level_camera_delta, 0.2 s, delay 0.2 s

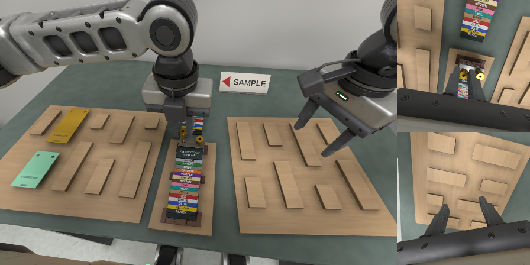R 222 264 199, 0 100 0, -40 0 92, 60. L -34 291 235, 0 100 0, 99 0 -12, 17. Base. Head 6 52. Camera 375, 0 78 62, 100 0 0

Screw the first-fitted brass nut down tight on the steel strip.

R500500500500500500500 L498504496500500500495 B500500500
